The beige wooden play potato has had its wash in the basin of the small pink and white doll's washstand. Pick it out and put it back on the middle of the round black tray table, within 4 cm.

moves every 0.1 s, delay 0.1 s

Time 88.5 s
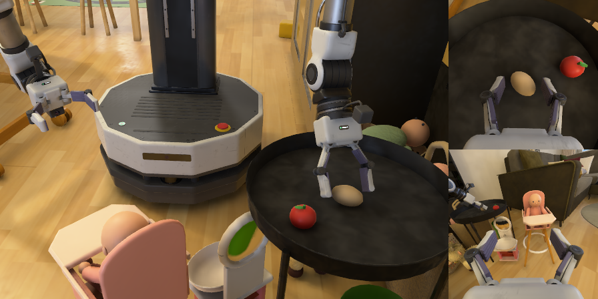C532 R425596434564507424424507436096e387515460 L556613402513577437402500479069e551495456

L497463516
L496465516
L497471513
L498479509
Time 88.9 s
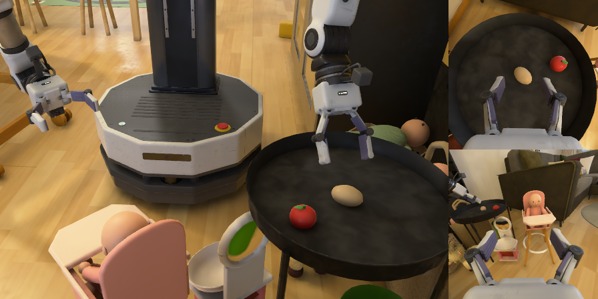C532 R425596434565507424424507436096e387515460 L555599408513577437402500479069e556481462

L499488505
L500495503
L500497501
hold
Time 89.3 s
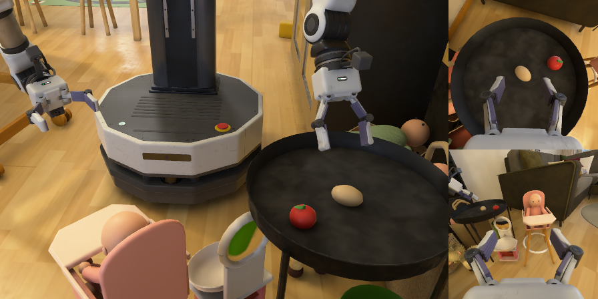C532 R425596434564507424424507436096e387515460 L555596410513577437402500479069e557478463

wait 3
L499499500
hold
hold
L499499501
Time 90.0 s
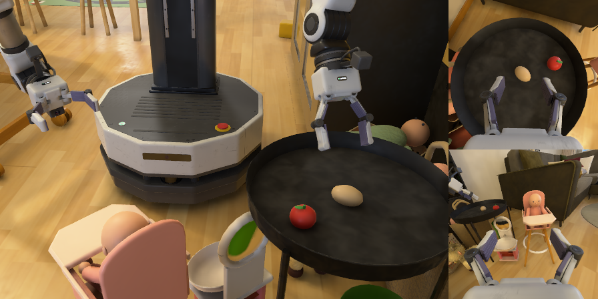C532 R425596434564507424424507436096e387515460 L554596410513577437402500479069e556478463

hold
hold
hold
hold
hold
